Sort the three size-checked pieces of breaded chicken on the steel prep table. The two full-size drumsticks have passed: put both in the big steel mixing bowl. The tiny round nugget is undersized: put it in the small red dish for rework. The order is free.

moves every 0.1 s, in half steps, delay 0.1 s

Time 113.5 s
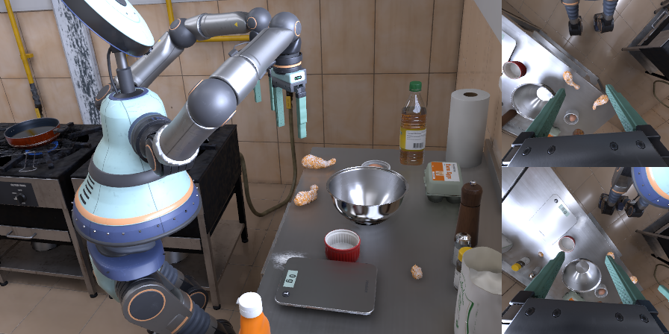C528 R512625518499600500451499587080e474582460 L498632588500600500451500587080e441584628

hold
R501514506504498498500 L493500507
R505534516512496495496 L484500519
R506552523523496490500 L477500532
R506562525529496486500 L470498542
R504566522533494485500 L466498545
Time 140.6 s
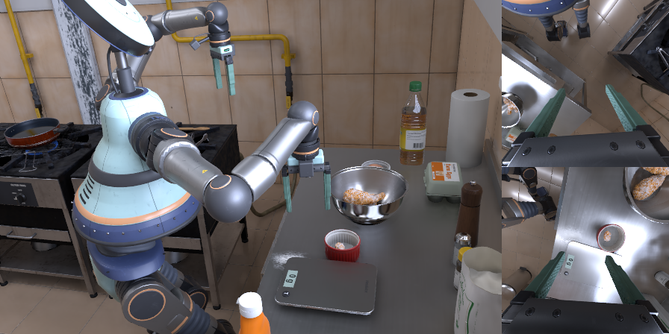C528 R518670503500600500600500497080e477623445 L467632628500600500451500587080e409585666

hold
hold
hold
hold
hold
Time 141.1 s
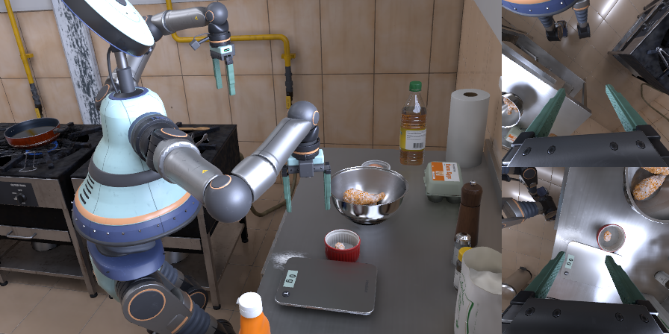C528 R518670503500600500600500497080e477623445 L467632628500600500451500587080e409585666

done
